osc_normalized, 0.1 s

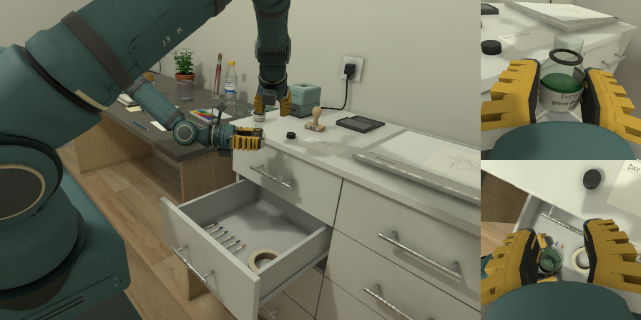R 680 -6 448, 42 31 -85, 56 -83 -2, 43. L 634 3 366, 67 -74 0, -74 -67 0, 38. Camera 58 -566 692, 61 67 -44, 75 -66 3

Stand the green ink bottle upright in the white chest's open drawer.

[0.063, 0.004, -0.003, -0.050, 0.080, -0.043, 0.05, 0.000, 0.000, 0.000, 0.000, 0.000, 0.000, 0.36]
